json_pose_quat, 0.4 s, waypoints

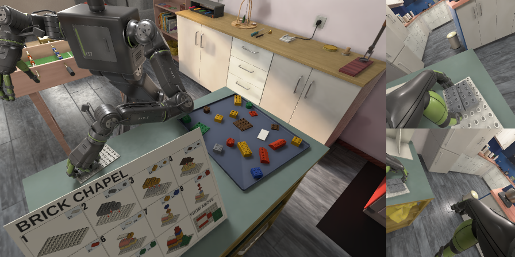R 379 -131 226, 0 0 -100, 100 0 0, 96, tips 15 -12 123, 21 106 124, 4 106 125, -13 107 122, -28 104 102. L 515 132 32, -8 -19 -98, -89 46 -2, 59, tips 14 -9 124, 24 -83 125, 6 -83 125, -10 -43 56, -22 -42 51. Base. Camera 859 588 626, -71 -16 -69, -22 98 1
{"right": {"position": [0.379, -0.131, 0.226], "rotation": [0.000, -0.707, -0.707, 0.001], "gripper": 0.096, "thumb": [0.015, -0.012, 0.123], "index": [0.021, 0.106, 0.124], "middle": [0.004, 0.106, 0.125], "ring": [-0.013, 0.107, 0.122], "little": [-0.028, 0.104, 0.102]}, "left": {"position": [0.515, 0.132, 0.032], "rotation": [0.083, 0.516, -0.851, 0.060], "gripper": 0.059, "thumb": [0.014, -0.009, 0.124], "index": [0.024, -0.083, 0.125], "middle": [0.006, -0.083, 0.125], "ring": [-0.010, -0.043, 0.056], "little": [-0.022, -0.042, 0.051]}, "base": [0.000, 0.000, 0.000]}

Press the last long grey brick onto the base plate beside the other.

{"right": {"position": [0.379, -0.130, 0.226]}, "left": {"position": [0.515, 0.132, 0.027], "rotation": [0.084, 0.516, -0.851, 0.059], "gripper": 0.044, "thumb": [0.015, -0.020, 0.123], "index": [0.024, -0.078, 0.125], "middle": [0.006, -0.078, 0.125], "little": [-0.021, -0.041, 0.051]}}
